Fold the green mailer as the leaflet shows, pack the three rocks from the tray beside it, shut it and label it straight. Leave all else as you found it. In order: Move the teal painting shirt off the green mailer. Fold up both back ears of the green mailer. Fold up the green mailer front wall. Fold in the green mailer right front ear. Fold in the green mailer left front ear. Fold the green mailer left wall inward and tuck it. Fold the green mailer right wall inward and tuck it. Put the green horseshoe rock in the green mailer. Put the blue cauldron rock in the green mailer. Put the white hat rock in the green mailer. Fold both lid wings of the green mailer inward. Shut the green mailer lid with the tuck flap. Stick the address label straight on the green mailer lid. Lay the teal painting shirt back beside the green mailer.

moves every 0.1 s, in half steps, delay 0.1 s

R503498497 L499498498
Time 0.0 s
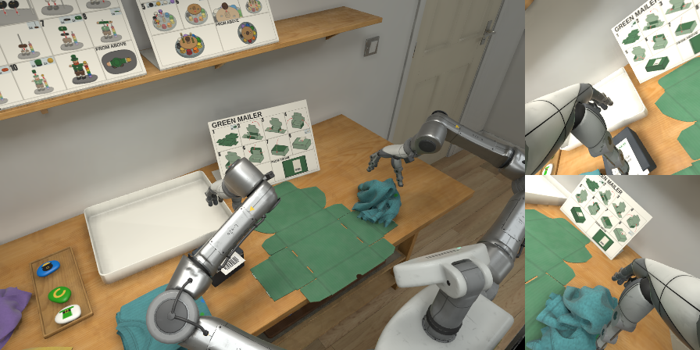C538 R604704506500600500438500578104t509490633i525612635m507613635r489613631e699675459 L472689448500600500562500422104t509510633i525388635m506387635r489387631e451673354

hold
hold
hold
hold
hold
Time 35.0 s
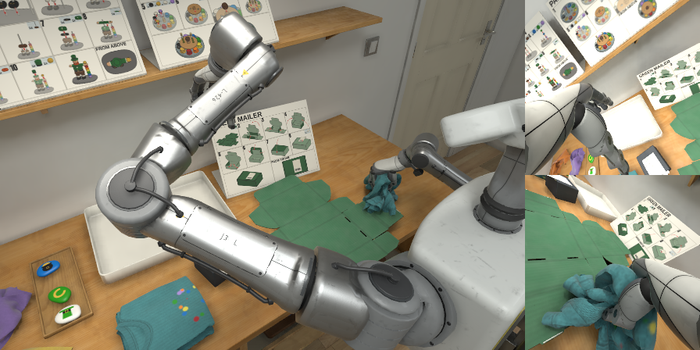C538 R601719505500600500407500536011t515526635i526553635m508554637r488555631e684695439 L472607448500600500562500422104t509510633i525388635m506387635r489387631e451592354

Rt504537488 L547584482502528501500
Rt504537488 L563622474504540501500
Rt504537488 L568632474504544499500
Rt504537488 L570632474504546499500
Rt504537488 L574632475502546499500e485586479
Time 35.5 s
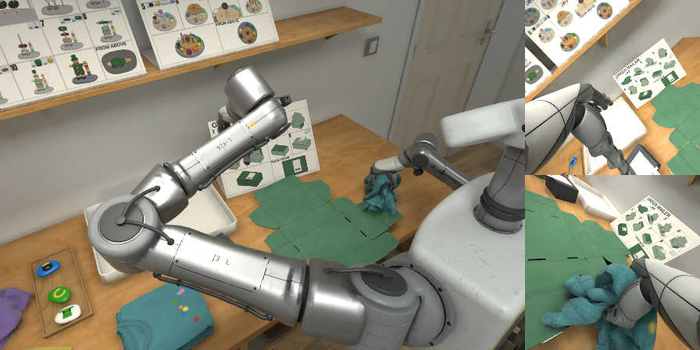C538 R601719505500600500407500536011t515527635i526553635m508555637r488555631e684695439 L485632444499600503537503407104t509510633i525388635m506387635r489387631e447605349

R512498501t504537488 L574632475502544499500e488588482
R529500508t504537488 L574632475502544499500e496594486
R538502511t504537488 L572632475505546497500e501602484
R542502512t505537488 L572632475505546497500e506604485
R542500514t505537488 L572634475504544499500e512602489
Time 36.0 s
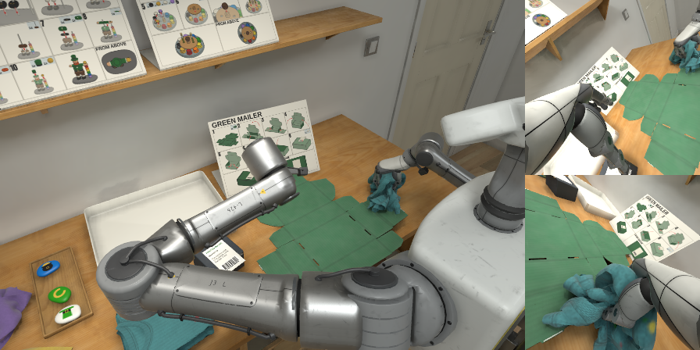C538 R607720507500600500407500536011t515527635i526553635m508555637r488555631e687694438 L504667439501600506497506400104t509510633i525388635m506387635r489387631e445629344

R540500513t505537487 L572634475504544499500
R540502513t505537487 L572634475504546499500
R540500512t505537487 L569632476504544499500
R531500507t505537487 L553598482502532499500
R516498502t505537487 L526546489502516501500
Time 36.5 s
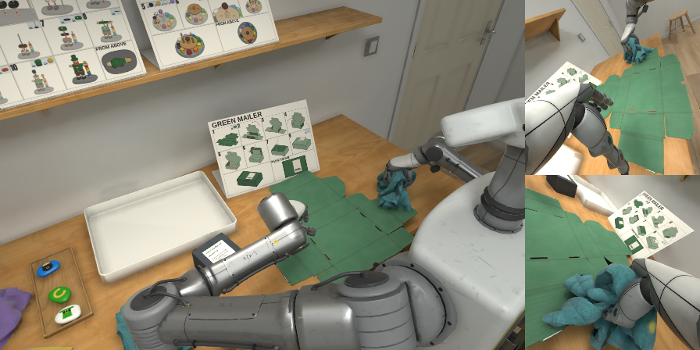C538 R617720511500600500407500536011t515527635i526553635m508555637r488555631e692690436 L522701433503600508459508409104t509510633i525388635m506387635r489387631e449655342

Rt505537487
Rt505537488
Rt505537488
Rt505537487
Rt505537487
Rt505537487 L499498496
Rt505537487
Rt505537487 L499498496
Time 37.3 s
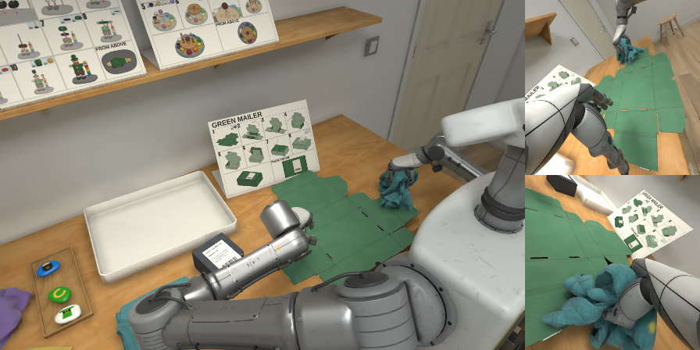C538 R618720511500600500407500536011t515527635i526553635m508555637r488555631e693690436 L524704433503600508455509411104t509510633i525388635m506387635r489387631e451658341

Rt505537487
Rt505537487
Rt505537487
Rt505537487
Rt505537487
Rt505537487 L514504510501502498500
Rt505537487 L550516543502508499500
Rt505537487 L583528574502512501500
Rt505537487 L598534588504514501500
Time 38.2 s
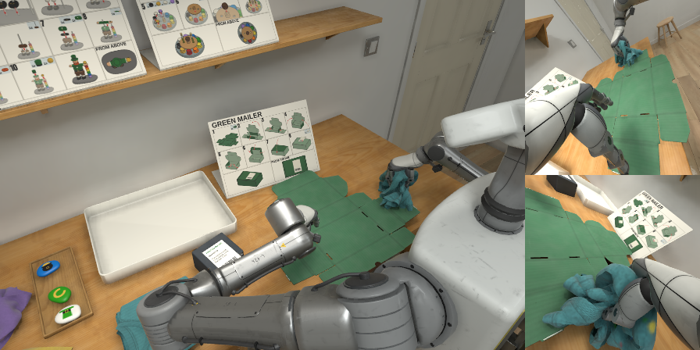C538 R618720511500600500407500536011t515527635i526553635m508555637r488555631e693690436 L531706439504600509452510413104t509510633i525388635m506387635r489387631e453661347

Rt505537487 L599534589504514499500
Rt505537487 L599532584504514499500e572528604
Rt505537487 L597532582506514500500e576520599
Rt505537487 L597532584507514498500
R499500498t505537487 L590540580507512498500
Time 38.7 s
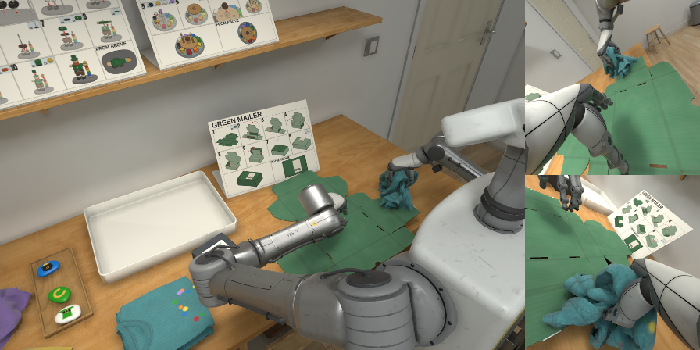C538 R618720511500600500407500536011t515527635i526553635m508555637r488555631e693690436 L556716462505599510441511420104t509510633i525388635m506387635r489387631e471669375

R499506498t505537487 L573554565504510499500
R499512496t505537487 L551564541504506499500
R499514496t505537487 L524564519
R499514496t505537487 L506556502
R499514498t505537487 L499542496
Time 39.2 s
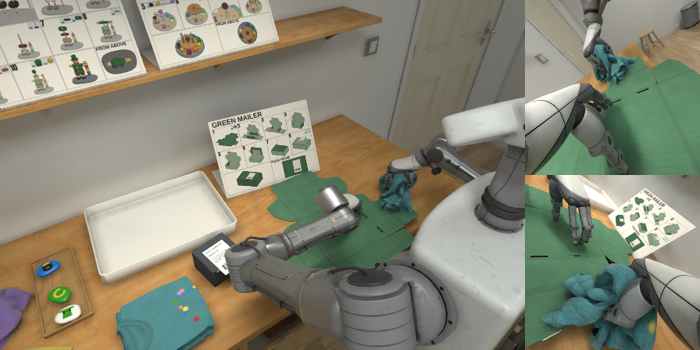C538 R618724511500600500407500536011t515527635i526553635m508555637r488555631e693691435 L570731475507599512436513424104t509510633i525388635m506387635r489387631e489676388

R499512498t505537487 L499530496
Rt505537487 L497530497
Rt505537487 L495534496
Rt505537487 L493534494503500497500t500497501
R501498502t505537488 L491534493
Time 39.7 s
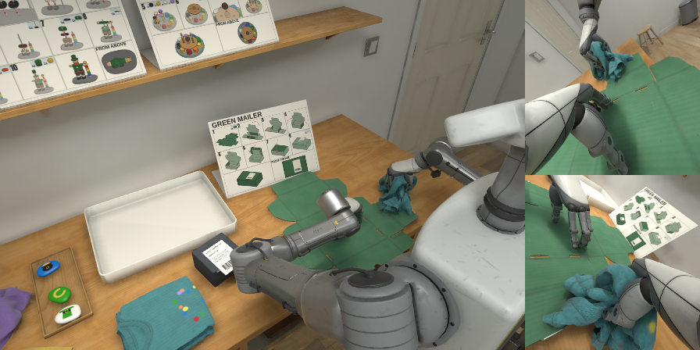C538 R619726511500600500407500536011t515527635i526553635m508555637r488555631e692692435 L571734476504599510436510424104t508513632i525388635m506387635r489387631e491677388

R506498510t505537488 Lt501496501
R512496516t505537488 Lt501495502
R515496519t504537488
R517496521t504537487 Lt501494502
R519496522t504536487
